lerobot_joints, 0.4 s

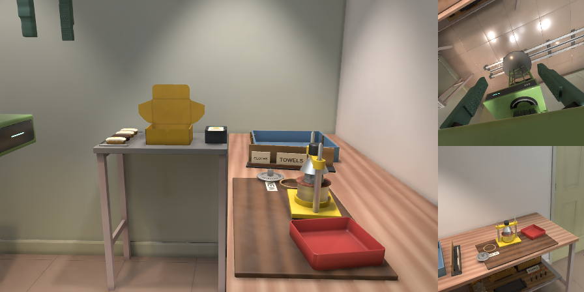R joints 8 0 147 0 34 0, 391 -44 1288, 0 0 -100, -12 -99 0, 104. Torso joints 816. Base. Camera 733 -716 1237, -4 97 -24, 100 4 0
{"j1.pos": 7.6, "j2.pos": -0.4, "j3.pos": 146.7, "j4.pos": -0.1, "j5.pos": 34.0, "j6.pos": -0.5, "grip.pos": 100, "t1.pos": 815.6, "forward.pos": 0.0, "left.pos": 0.0, "turn_left.pos": 0.0}

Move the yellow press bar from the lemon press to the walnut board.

{"j1.pos": 7.2, "j2.pos": -0.4, "j3.pos": 146.7, "j4.pos": -0.3, "j5.pos": 34.0, "j6.pos": 0.1, "grip.pos": 100, "t1.pos": 815.6, "forward.pos": 0.0, "left.pos": 8.9, "turn_left.pos": 0.0}
